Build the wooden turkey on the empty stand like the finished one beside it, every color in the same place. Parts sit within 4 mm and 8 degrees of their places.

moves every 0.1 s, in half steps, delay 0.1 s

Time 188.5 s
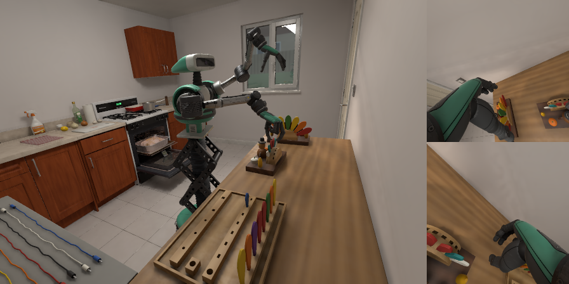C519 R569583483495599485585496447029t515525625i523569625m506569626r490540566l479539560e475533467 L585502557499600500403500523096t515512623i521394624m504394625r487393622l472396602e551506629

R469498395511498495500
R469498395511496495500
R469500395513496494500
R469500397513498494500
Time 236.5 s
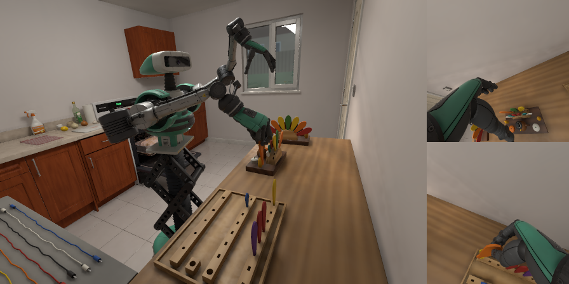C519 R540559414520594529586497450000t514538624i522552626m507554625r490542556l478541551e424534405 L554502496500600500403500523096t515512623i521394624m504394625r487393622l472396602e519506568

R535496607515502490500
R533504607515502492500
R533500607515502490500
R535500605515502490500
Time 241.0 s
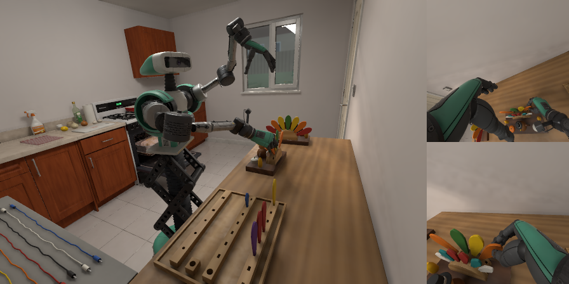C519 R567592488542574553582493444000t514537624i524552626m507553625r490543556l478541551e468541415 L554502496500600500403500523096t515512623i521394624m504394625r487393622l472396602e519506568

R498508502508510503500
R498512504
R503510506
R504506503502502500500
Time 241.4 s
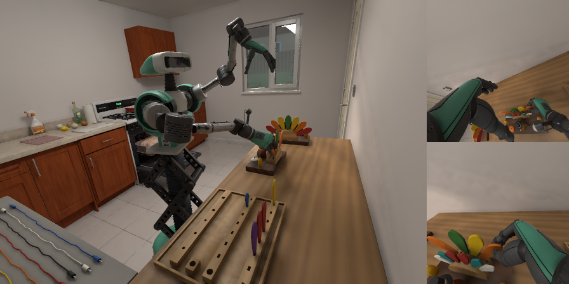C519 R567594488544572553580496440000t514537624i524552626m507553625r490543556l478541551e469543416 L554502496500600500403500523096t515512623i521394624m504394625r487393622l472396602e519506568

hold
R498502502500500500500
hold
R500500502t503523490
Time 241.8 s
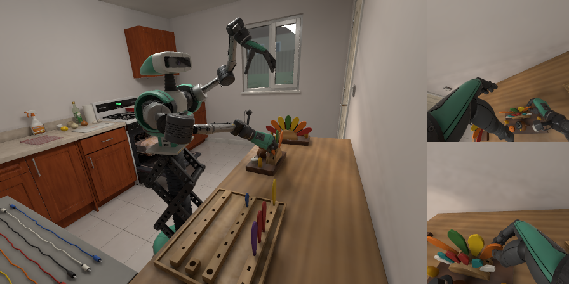C519 R567594488544572554579496439000t514538624i524552626m507553625r490543556l478541551e470543416 L554502496500600500403500523096t515512623i521394624m504394625r487393622l472396602e519506568

Rt501511496i499495498m499495498
Rt500499500i500501500m500500501
R500500500m500501500
Rt500499500i500502500m500502499
R500498500t500499500i500502500m500502499
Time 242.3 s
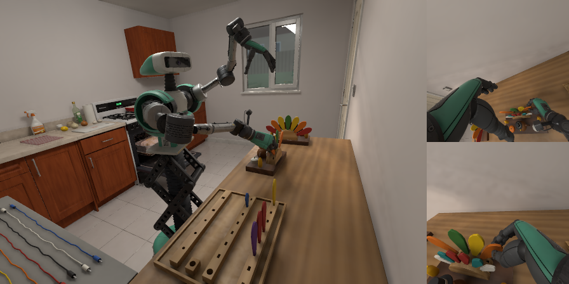C519 R567594489544572553580496440004t513536624i524553626m507555626r490543556l478541551e470543416 L554502496500600500403500523096t515512623i521394624m504394625r487393622l472396602e519506568

Rt500497500i500503500m500503500
R500496498t501491500i499511499m500508500r500498503l500499503
R498496496t501489500i499511499m500511500r500498506
R495488493t501493500i500511499m500509500r500499505l501497504
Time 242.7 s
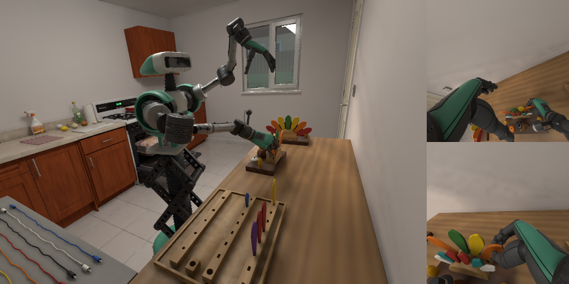C519 R567594488544572553580496440011t514532624i523558626m507559625r490542556l478541552e469543416 L554502496499600500403500523096t515512623i521394624m504394625r487393622l472396602e519506568

R490476485i501506500r500500503l501499504
R485466478r500500502l501499504
R481462472m500501500r500500502
R479464462498500502500r500500502l500500502
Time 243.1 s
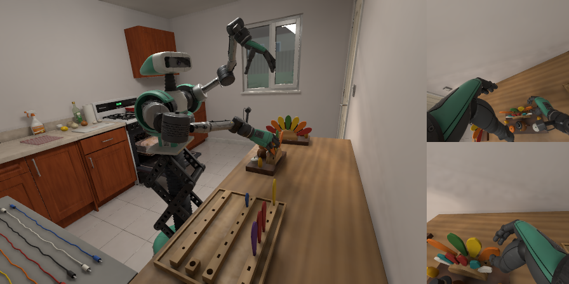C519 R566590485544572553580496439028t514525624i524568625m507568625r490541562l479539557e466541414 L554502496499600500403500523096t515512623i521394624m504394625r487393622l472396602e519506568

R477468446493498505500r500500502e455474479
R473478427487496510500r500500502l500500501e445468476
R469488409482496514500
R467496397480496517500r500500501
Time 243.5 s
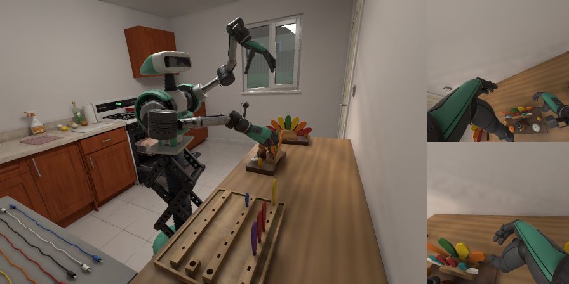C519 R561583474541576550580496441029t514525624i524569625m507568625r490541565l478539559e456536409 L554502496500600500403500523096t515512623i521394624m504394625r487393622l472396602e519506568

R467496395478496517500
R467498393478496517500
R467498393478496515500
R469498395476496515500
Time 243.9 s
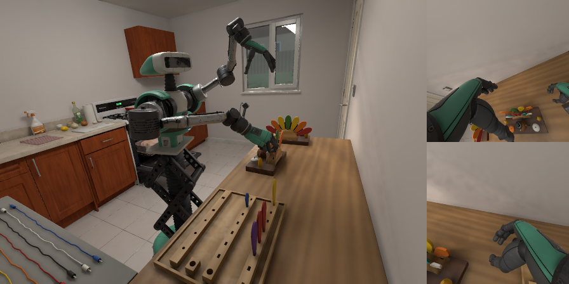C519 R554583451531587538582496443029t514525624i524569625m507568625r490541565l479539559e443534406 L554502496500600500403500523096t515512623i521394624m504394625r487393622l472396602e519506568

R469498395476496517500
R469498395476496517500
R467498395478496517500
R467500395478496517500
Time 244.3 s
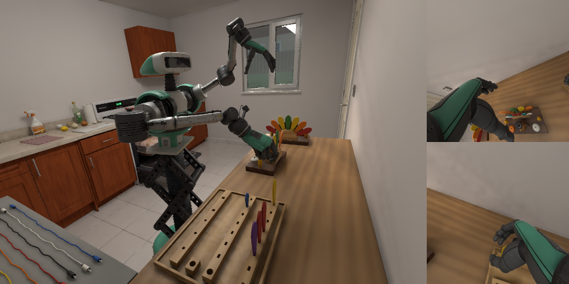C519 R547583428520595524584496446029t514525624i524569625m507568625r490541565l479539559e434535404 L554502496499600500403500523096t515512623i521394624m504394625r487393622l472396602e519506568

R467500393476496515500
R469502395476496515500
R469504395476496517500
R469508395478496517500e490498499
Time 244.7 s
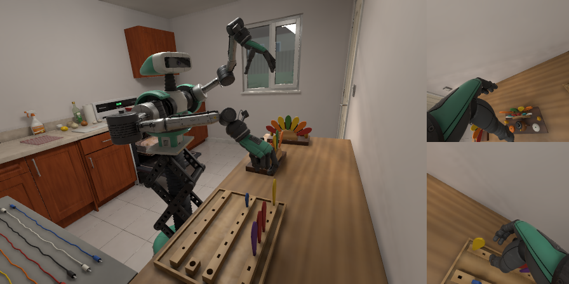C519 R539583405508599508586497449029t514525624i524569625m507568625r490541566l479539559e428536404 L554502496500600500403500523096t515512623i521394624m504394625r487393622l472396602e519506568

R467510395478496515500e492498499
R469512397478496515500e496498498
R470516401478498515500
R476516420481498512500
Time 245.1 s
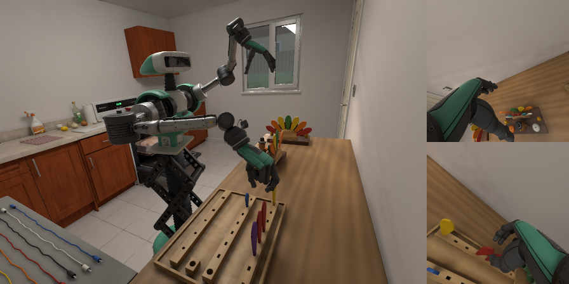C519 R532586382496600492588499452029t514525624i524569625m507568625r490541566l479539559e427536404 L554502496500600500403500523096t515512623i521394624m504394625r487393622l472396602e519506568

R484522448487498508500
R493520473
R497510490496500500500
hold
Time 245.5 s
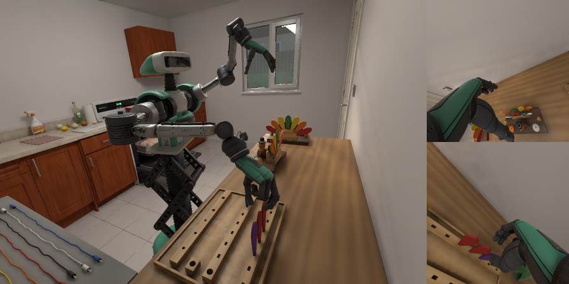C519 R528590369490598483588500453029t514525624i524569625m507568625r490541566l479539559e427537404 L554502496499600500403500523096t515512623i521394624m504394625r487393622l472396602e519506568

hold
R500502502
R502514502t501505500i500496500m500496500
R504530503500498500500
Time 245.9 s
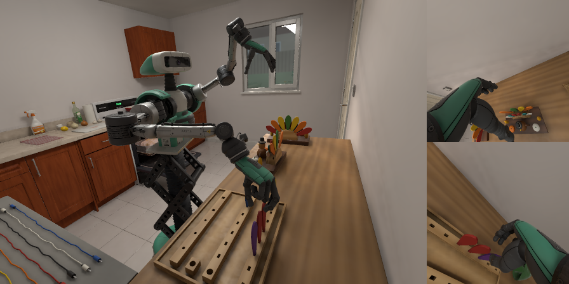C519 R528590369490598482588500453029t514525624i524569625m507568625r490541566l479539559e427537404 L554502496500600500403500523096t515512623i521394624m504394625r487393622l472396602e519506568

R504540503i500495500m500496500
R504542502498498500500t500504500i500495500m500495500
R502534500i500495500
R500522500500500500500t500503500i500495500m500495500
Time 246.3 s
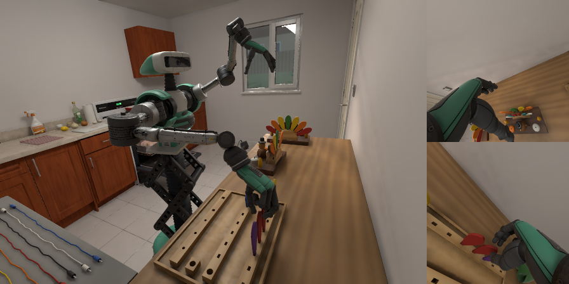C519 R529598370490598481589500454018t515530624i524563625m507563625r490541566l479539559e429537404 L554502496500600500403500523096t515512623i521394624m504394625r487393622l472396602e519506568

R498510500t500504500i500495500m500495500
Rt500504500i500495500m500495500
Rt500504500i500495500m500495500
Rt500504500i500495500m500495500
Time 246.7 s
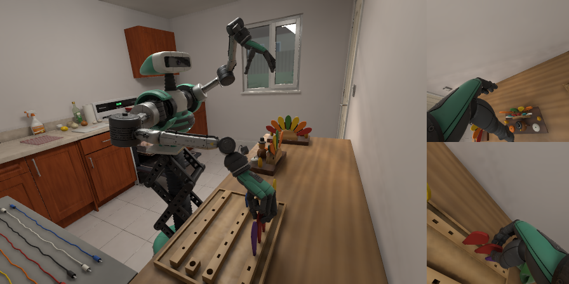C519 R529601370490598481589500454007t515535624i524557625m507557625r490541566l479539559e429538404 L554502496500600500403500523096t515512623i521394624m504394625r487393622l472396602e519506568

Rt500502500i500495500m500495500
Rt500506498i499497499m499498499
Rt501516494i498494497m499495496r500500498l500501498
R500498500t503525489i497491495m499491494r500500497l501500497
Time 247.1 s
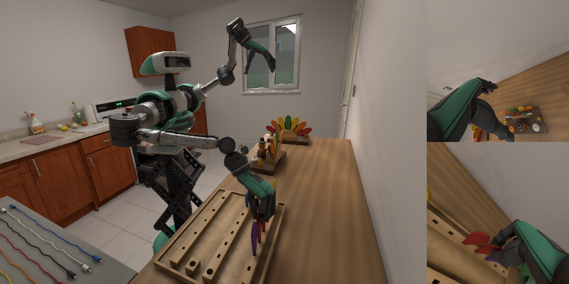C519 R529601370490598481589500454003t515535625i524553626m507553626r490541566l479539559e429538404 L554502496500600500403500523096t515512623i521394624m504394625r487393622l472396602e519506568

R500482500t503525489i497489495m499489494l501501497
R500462502i497487495r500500497l501501498
R500446502t503523490m499488494r500500497l501500498
R500436502i497487494l500500498
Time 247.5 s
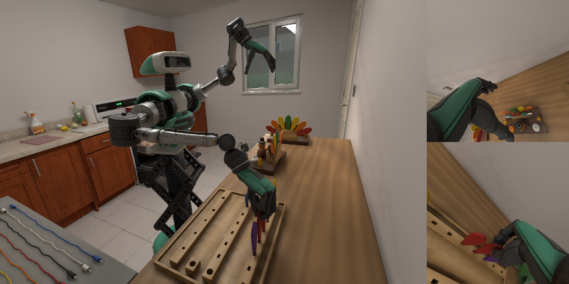C519 R529597370490598481589500454000t515538624i524554625m506554625r490541562l479540556e428538404 L554502496499600500403500523096t515512623i521394624m504394625r487393622l472396602e519506568

R500418500r500500497l500500498
R500402502
R501392512504500498500r500501497l500501498
R503392526507500495500e506478501 Le500500498
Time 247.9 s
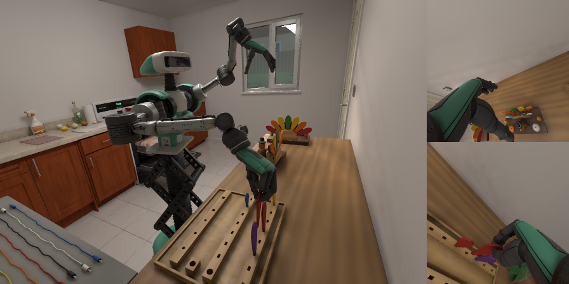C519 R529581370491598481589500454000t515538624i524553625m507554625r490541559l479540554e428536404 L554502496500600500403500523096t515512623i521394624m504394625r487393622l472396602e519506568

R508406549515500492500
R513426571523502487500r500501499l500501499
R517460589528504482500
R518482599532504480500
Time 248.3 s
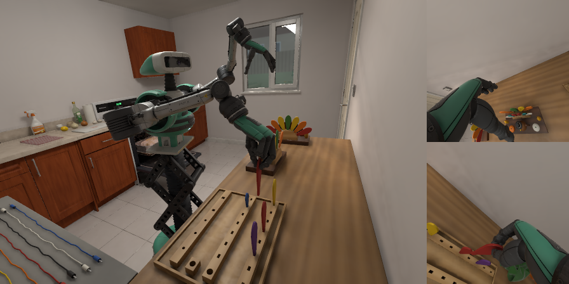C519 R531561380497600491589499454000t515538624i524553625m507554625r490542557l478541552e428532405 L554502496499600500403500523096t515512623i521394624m504394625r487393622l472396602e519506568

R518498601534502480500r499501499l500500499
R518500603534502478500
R518502603534504478500
R518502603534504480500
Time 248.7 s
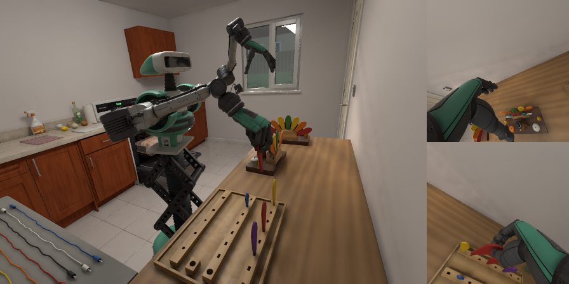C519 R536559402512598514587496451000t515538624i524553625m507554625r490543556l478542551e425534405 L554502496499600500403500523096t515512623i521394624m504394625r487393622l472396602e519506568

R519502605534502480500
R519500605534502478500
R518502603534504478500
R518504603534504478500
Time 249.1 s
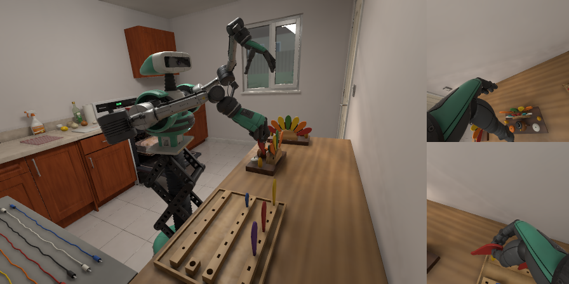C519 R540559424527589536585495448000t515538624i524553625m507554625r490543556l478542551e423535405 L554502496499600500403500523096t515512623i521394624m504394625r487393622l472396602e519506568

R520514602532504478500
R520530596530502480500
R515560575524502485500
R510588551517502490500
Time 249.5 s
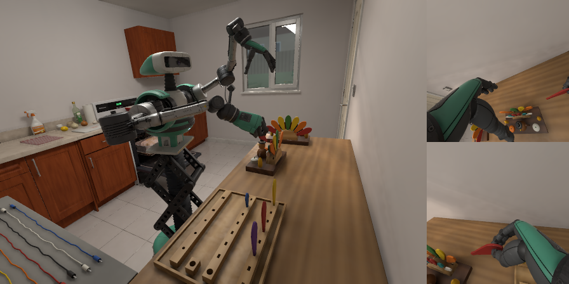C519 R545562446541574554583495445000t515538624i524553625m507554625r490543556l478542551e424536405 L554502496500600500403500523096t515512623i521394624m504394625r487393622l472396602e519506568

R510604531509502495500e522508497
R513604525e538504497
R525592539
R537578560500500498500
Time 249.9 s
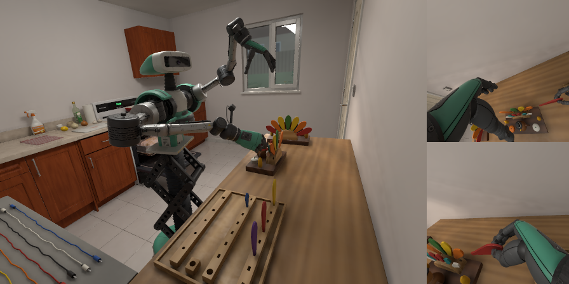C519 R547582455544567560583496444000t515538624i524553625m507554625r490543556l478542551e429538404 L554502496500600500403500523096t515512623i521394624m504394625r487393622l472396602e519506568

R545562571
R545550569
R537536556t504523490
R525524539
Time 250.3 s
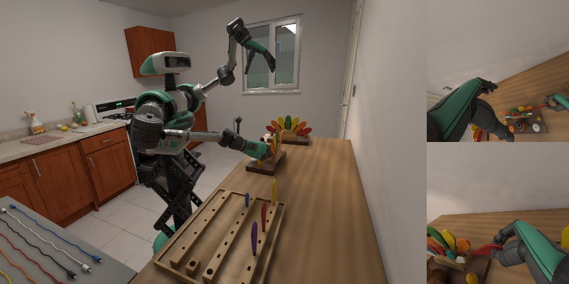C519 R556596469544567560583496444000t515538624i524553625m507554625r490543556l478542551e447542407 L554502496500600500403500523096t515512623i521394624m504394625r487393622l472396602e519506568

R513512521
hold
hold
hold
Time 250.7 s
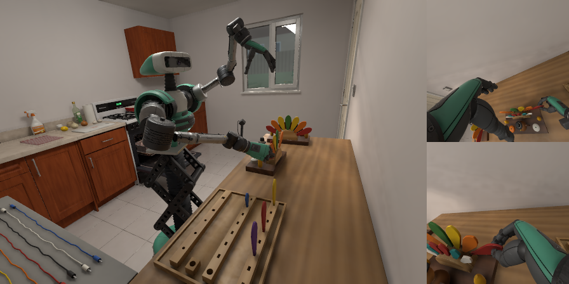C519 R559600475544567560583495444000t516538624i524553625m507554625r490543556l478542551e454544409 L554502496500600500403500523096t515512623i521394624m504394625r487393622l472396602e519506568

hold
R500500502500502502500
R500500504500502504500
R500502504501502506500e510490503
R502502504501502506500e510490503
